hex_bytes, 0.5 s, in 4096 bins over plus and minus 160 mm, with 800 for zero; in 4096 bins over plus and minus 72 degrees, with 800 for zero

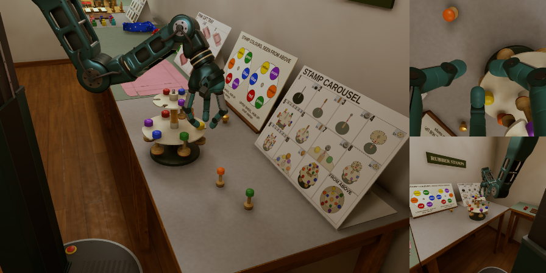R 10 418 827, -1 100 1, -82 -1 57, 32, tips 0 -24 152, 21 12 152, -21 12 153. Base. Camera 1451, 1 49 87, 100 -2 0

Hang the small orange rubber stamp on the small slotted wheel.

8DA50EB397FF8047F2C8D800800800800800800800800800800800800
